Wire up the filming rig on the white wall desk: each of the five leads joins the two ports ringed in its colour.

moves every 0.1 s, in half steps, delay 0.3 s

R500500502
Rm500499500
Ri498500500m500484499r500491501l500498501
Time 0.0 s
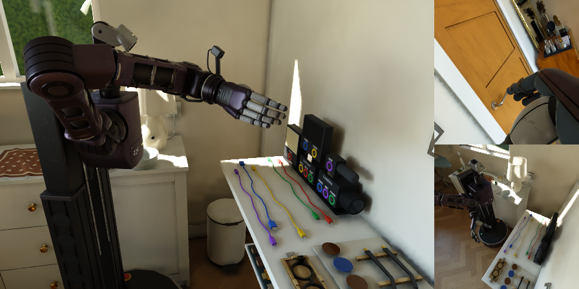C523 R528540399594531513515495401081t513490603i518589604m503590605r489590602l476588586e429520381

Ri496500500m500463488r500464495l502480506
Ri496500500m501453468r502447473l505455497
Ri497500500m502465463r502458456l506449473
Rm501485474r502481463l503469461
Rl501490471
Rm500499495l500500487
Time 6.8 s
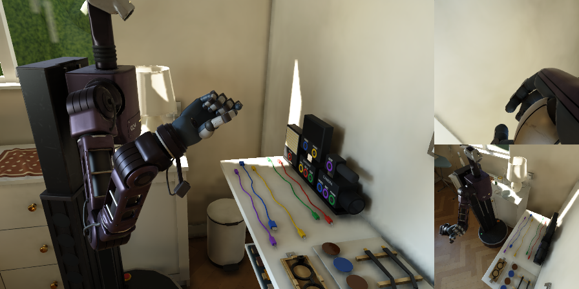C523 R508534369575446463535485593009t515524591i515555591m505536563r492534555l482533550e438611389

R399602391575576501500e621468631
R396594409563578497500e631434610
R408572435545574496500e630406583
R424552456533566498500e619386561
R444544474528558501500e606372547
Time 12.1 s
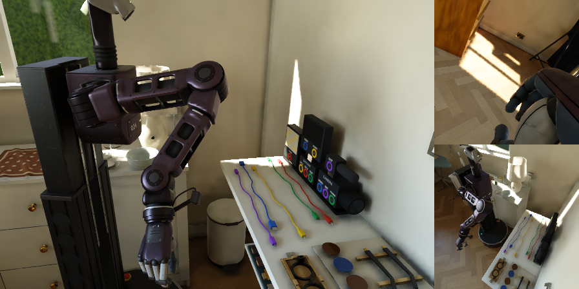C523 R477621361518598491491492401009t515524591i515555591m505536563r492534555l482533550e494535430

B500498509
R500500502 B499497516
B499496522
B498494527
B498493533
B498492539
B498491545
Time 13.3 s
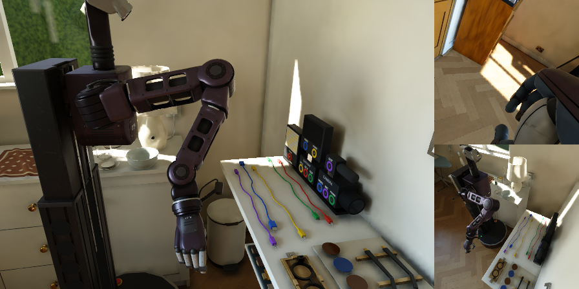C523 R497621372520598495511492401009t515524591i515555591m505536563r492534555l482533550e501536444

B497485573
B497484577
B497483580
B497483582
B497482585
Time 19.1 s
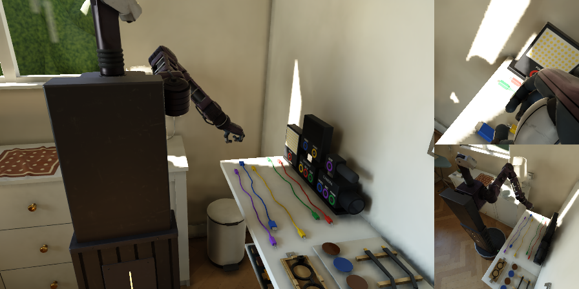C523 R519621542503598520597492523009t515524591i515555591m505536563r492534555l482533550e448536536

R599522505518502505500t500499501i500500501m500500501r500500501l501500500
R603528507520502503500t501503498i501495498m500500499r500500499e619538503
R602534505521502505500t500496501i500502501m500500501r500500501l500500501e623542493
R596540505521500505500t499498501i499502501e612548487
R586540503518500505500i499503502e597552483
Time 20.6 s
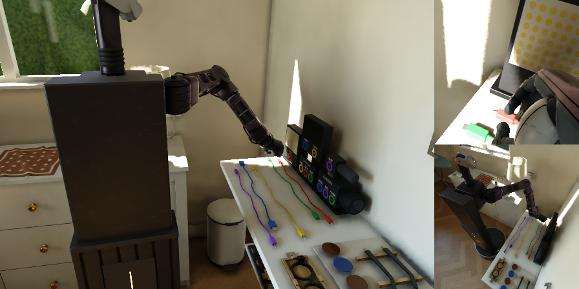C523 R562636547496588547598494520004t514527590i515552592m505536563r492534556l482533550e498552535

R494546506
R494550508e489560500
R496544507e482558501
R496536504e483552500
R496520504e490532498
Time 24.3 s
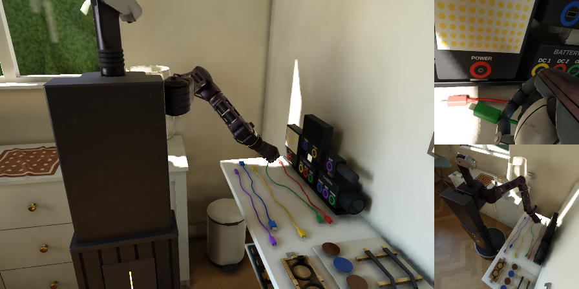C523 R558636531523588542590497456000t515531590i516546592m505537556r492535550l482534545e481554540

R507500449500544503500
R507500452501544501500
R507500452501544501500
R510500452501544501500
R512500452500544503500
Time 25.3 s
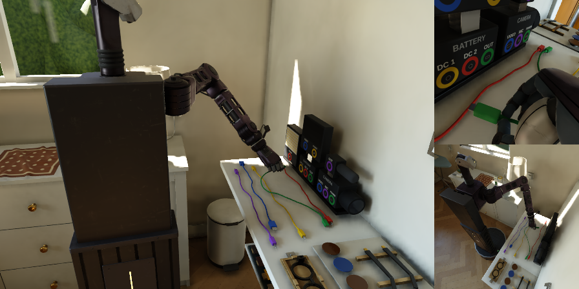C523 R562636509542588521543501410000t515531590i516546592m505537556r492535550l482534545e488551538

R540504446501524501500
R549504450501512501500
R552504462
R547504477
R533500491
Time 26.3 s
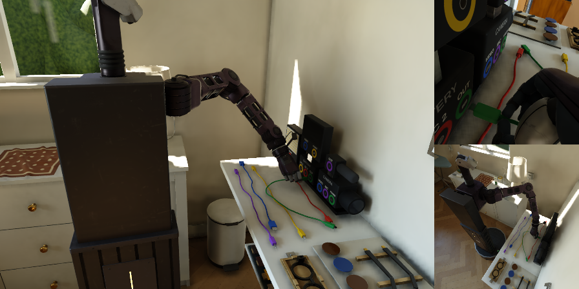C523 R578638493545589508512503401000t515531590i516546592m505537556r492535550l482534545e507554530

hold
hold
R497498500
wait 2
R501498501493500498500
R506496503489500497500
R507496504490500498500
R506496503
R506498500
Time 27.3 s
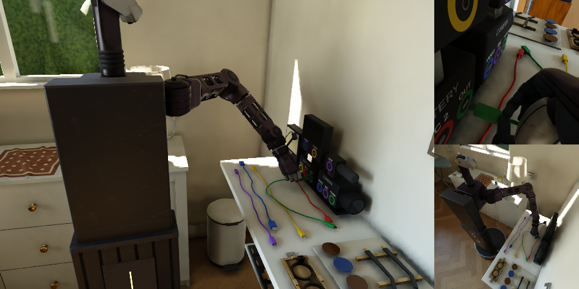C523 R578638493545589505513499401000t515531590i516546592m505537556r492535550l482534545e506557531

R507498499
R507498499
R508498500
Ri501496498m500500501r500500501
R508500503t501504499i501495498
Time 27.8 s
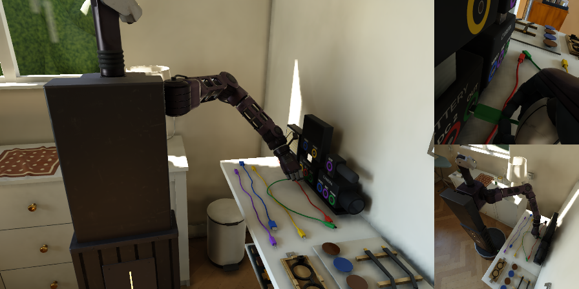C523 R579638493545589503512497401000t514531590i516546592m505537556r492535550l482534545e506558530

Rm500500499r500500499
Rt502504498i501494497m500500498l500500499
Rt502505498r499500498l500500498
R501500504m500501498r499501498
R490500501
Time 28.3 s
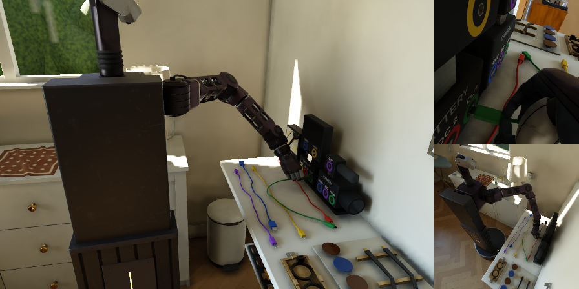C523 R580638493545589503512497401000t513531590i515546592m506537555r492535549l482534545e506558530

R486500500
hold
Rt501503498i501496498
Rt501502499i501497499m500499501r500500501l501500501
Rm500499502r500499502l501500502
Ri500497499m500499503
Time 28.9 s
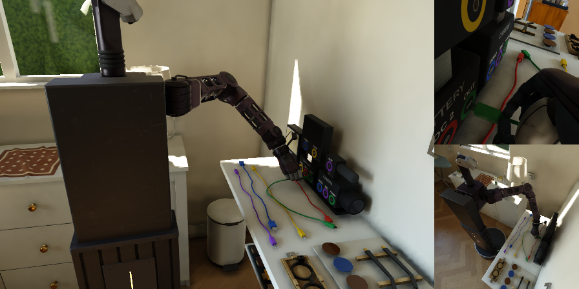C523 R578638493545589503512498401000t514531590i516545592m506538553r491536548l482535543e505557531

R500498497506500500500r500499502
R499500496513500502500
R500500494520500503500
R500502494520500503500
hold
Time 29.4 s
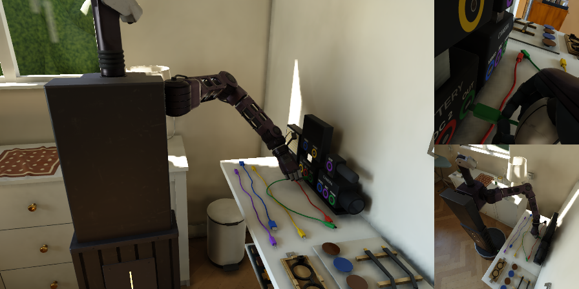C523 R578638493545589504512498401000t515530591i516545592m506537556r491535550l482534545e505557531

R497500497506500500500
R497498500
hold
hold
R500496500493500498500
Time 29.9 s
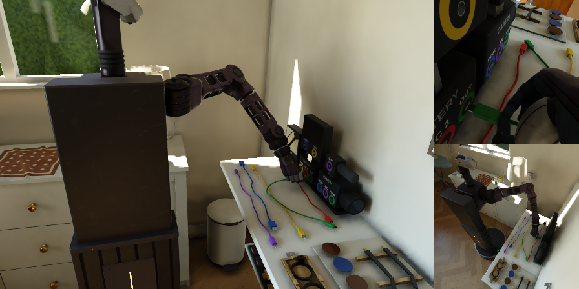C523 R578638493544589514512510401000t515530591i516545592m506537556r491534550l482534545e511550527

R501494501487500498500
R503494503
R503496503
R506498500
R507500499
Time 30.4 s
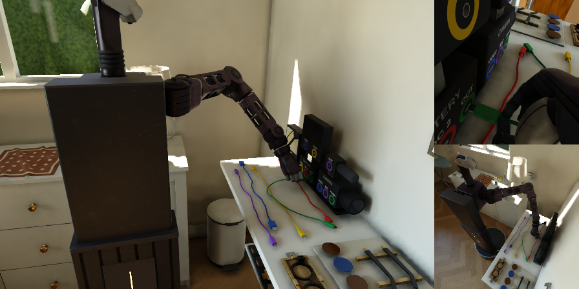C523 R579638493544589510512505401000t515530591i516545592m506537556r491534550l482534545e509553529

R508500500
R507500502
R507498502
Rt501504498i501496498
Rt501505498m500500499r500501499
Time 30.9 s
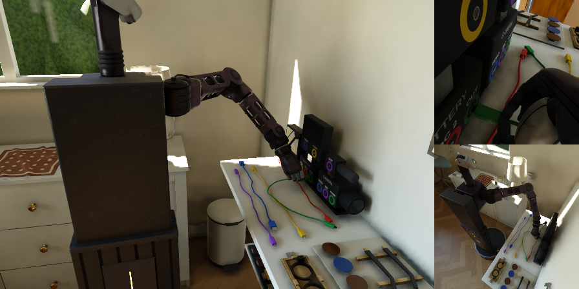C523 R580638493544589509512504401000t514530591i516545592m506537556r491534550l482534545e509553528

Ri501495497r500501498l500500499
Rt501506498i501494497m500500498
R507502502r500501498l500500498
R511504500m500501498r500501498
R516504502
R520502503
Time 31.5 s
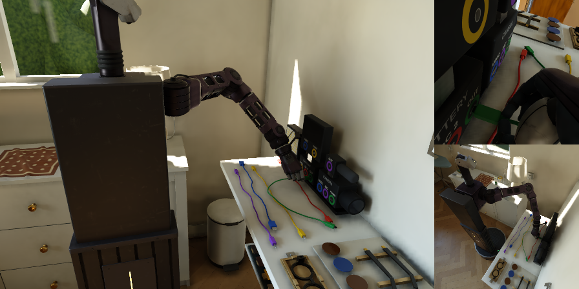C523 R580638493544589509512504401000t514531590i516545592m506537555r491535549l482534544e510554528

R517500503
R520500503
R524500505
R528500506
R530500505
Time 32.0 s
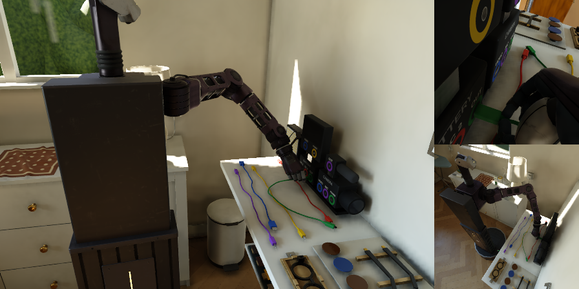C523 R581638493544589509512504401000t514531590i516546592m506538553r491536547l482534543e511555528

R530500505
R524500505
R513500502
R503500500
R499500499
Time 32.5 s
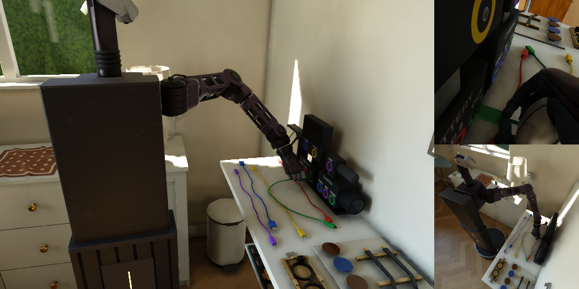C523 R581638493544589509511504401000t514532590i515546592m506538553r491536547l482534543e511555527

R496500498
hold
hold
hold
R496498498t501505497i501495497
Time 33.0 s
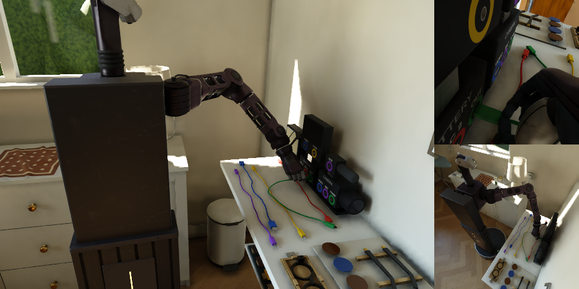C523 R581638493545589509512504401000t514531591i516546592m506538553r491536547l482534543e510554528

R493494498t500501498i500500498m500499503r500499503l501499502
R485480495t500497499i499505499m500500505r500497505l500499504
R475466497499498499500t500496500i499507500m500499505r500499504l500499506
R462456498499492499500r500500502
R453458503499482499500m500500502r500500502l501500503
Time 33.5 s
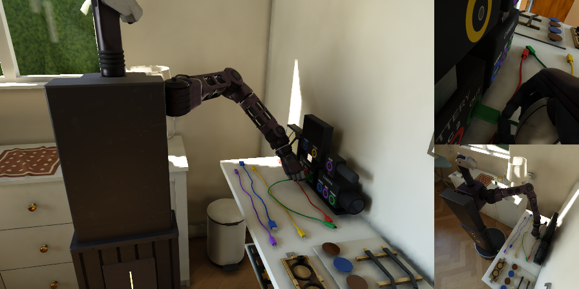C523 R580637493544589510512504401000t514531590i516547591m506537556r492535550l482534545e509553529

R452466507499470499500m500500504
R454476510499460499500r500500502
R457484513499456499500r500500502
R459488517500454497500
R460490522499456496500e480486508
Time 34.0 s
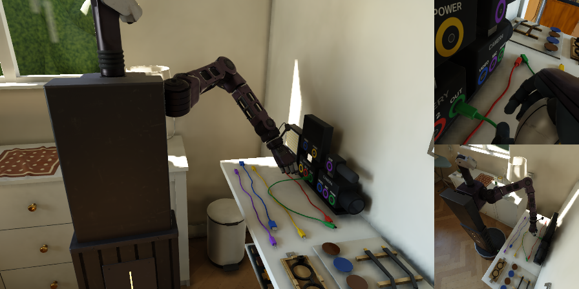C523 R570629494543589516529503404005t514527590i515553592m506536562r492534554l482533550e502543532

R461494526499456496500e479494509
R463496527497456497500
R464498529499454499500
R465500530499454499500
R465502530500454497500
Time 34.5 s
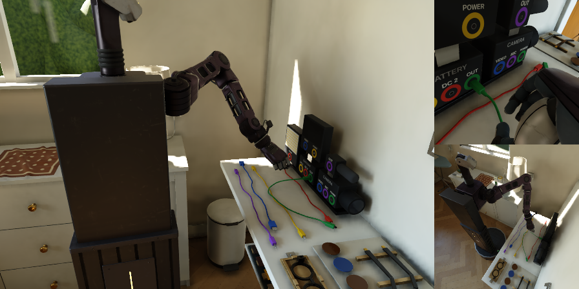C523 R562627499538588529558501419005t514527590i515553592m506536562r492534555l482533550e498539533

R467502532500456497500
R468504533500456497500
R471506536499454499500e490518507
R471506536497454497500e493520504
R472508535499454496500e490524507
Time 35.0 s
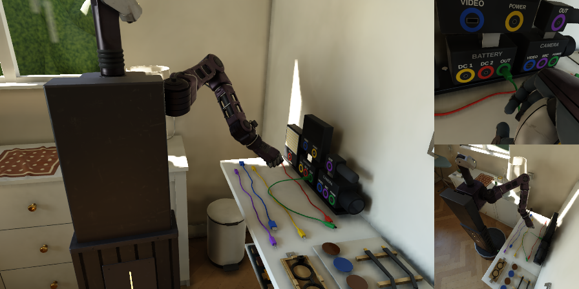C523 R554627507527588540584499445005t514527590i515553592m506536562r492534555l482533550e492542536

R474510536500456497500
R474512536500454497500
R475512538500454497500
R476516536500454497500
R478520535499456499500e497536500
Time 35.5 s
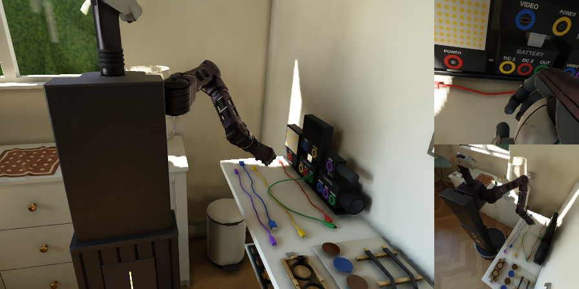C523 R547629516513588546598497478005t514527590i515553592m506536562r492534555l482533550e489548538

R482528528499456499500e507542496
R487530521499460499500e510546493
R493522510500474497500e509534495
hold
hold
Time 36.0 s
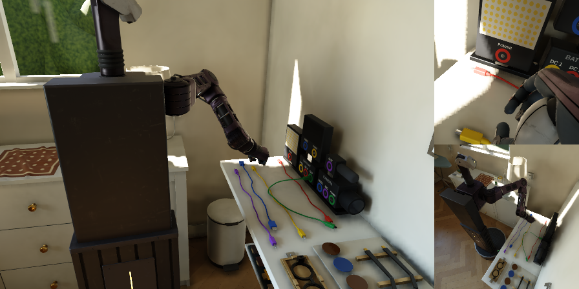C523 R542635524496588546598495518005t514527590i515553592m506536562r492534555l482533550e488559538

R499498499
hold
R500508500
R500528503
R497544506501502501500
R497550508
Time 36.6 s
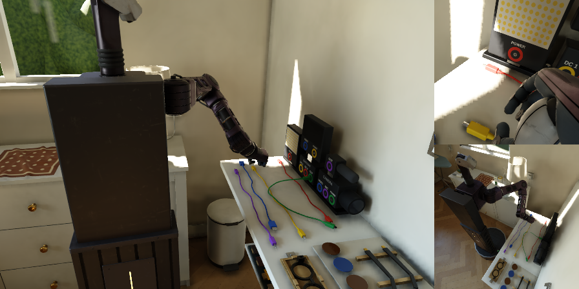C523 R542637525495588547597494523005t514527590i515553592m506536562r492534555l482533550e488561537

R497544506
R498534504
R497520503
Re492512500
hold
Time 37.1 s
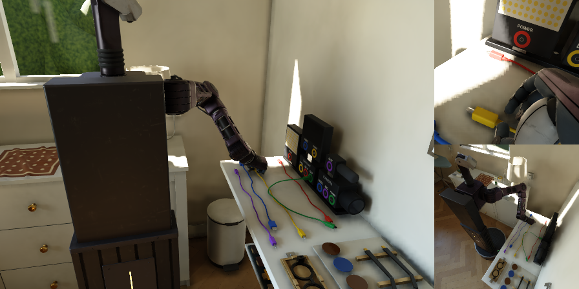C523 R542646526494588547597494522005t514527590i515553592m506536562r492534555l482533550e488568536

hold
Rt500499501
Rt500503501i501495500
hold
Ri501495500
Rt499503500i500495499
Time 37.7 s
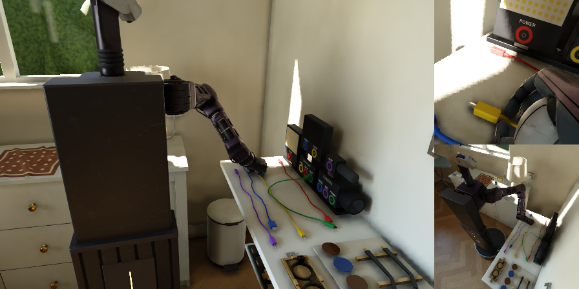C523 R541648527495588547597494522003t515528590i515552592m506536562r492534555l482533550e487570536

Ri500495499
Rt499499500i500499499
Rt500503499i501496498m500500498r500500499l500500499
Rt500505498i501494497m500500497r500500497l500500498
hold
Rm500500497r500500498l501500498
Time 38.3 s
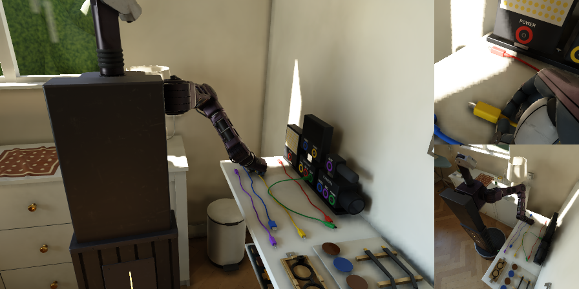C523 R541648527495588547597494522000t515531590i515546592m506536562r492534555l482533550e487570536

Rr500500498l501500498
Rm500500497r500500498
Rr500500498l500500498
hold
R500492500500502500500m500500497r500500498l500500498
R501478499500504500500e479498507
R504466499500512500500t500504498r500501498l500501498e471486511
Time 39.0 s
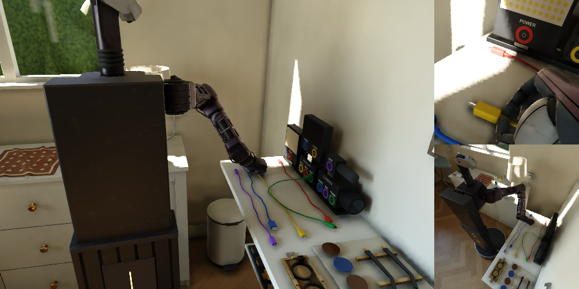C523 R541648527495588547597494522000t515531590i516545592m506537557r492534550l482533546e487570536

R504464499499526499500t500503499i501497499m500501500r500501499l500501499e466474513
R507468499500540500500t500502499m500501501r499501501l500501501e463468513
R510474499500546500500m500500502e460466513
R513476496500546500500t500503499r500500502l500500502e473464509
R517478495499546499500e486454508
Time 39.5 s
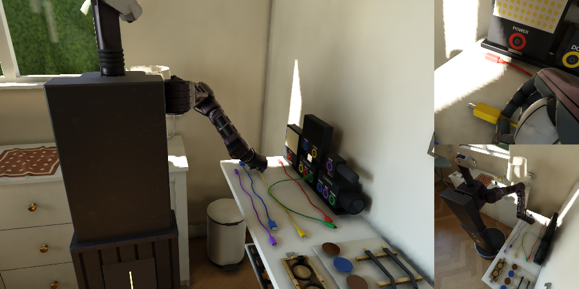C523 R543643527500588547599494511000t515531591i516545592m506537554r492535548l482534544e481566538

R519480491500544500500
R519484488500544500500
R519488485500546500500
R519490485499546499500
R519492485499546499500m500500501
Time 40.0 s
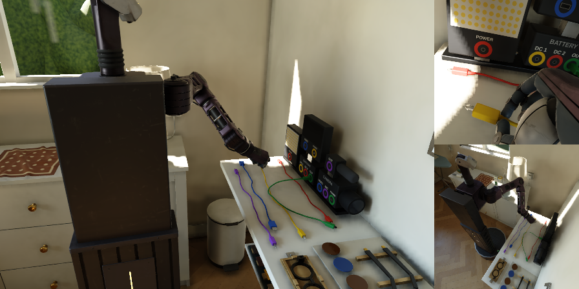C523 R547638526515588544597495478000t515530591i516545592m506537556r492535550l482534546e477559540

R519494482500544500500
R519496479499544501500
R519498476499546501500
R519500479500546500500
R517500481500546500500
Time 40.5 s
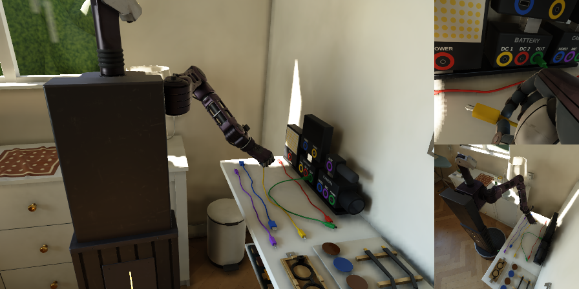C523 R552636522531589535581495442000t515530591i516545592m506537557r492535550l482534546e476553540

R517500481499544499500
R519502482499544499500
R519504482500544500500
R520504484500546500500e520530495
R523502484499546501500e524530494
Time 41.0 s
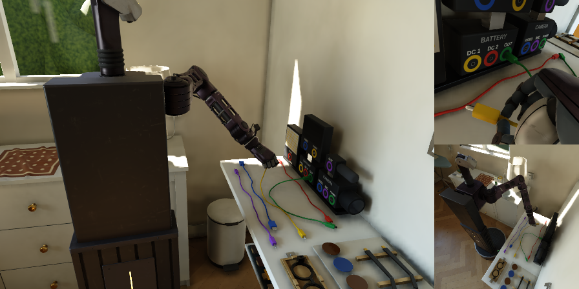C523 R557636517540589522558494419000t515530591i516545592m506537557r492535550l482534546e478554540

R523504486499544501500
R530504488500538500500
R541504488500528500500
R548504490500516500500
R547504494
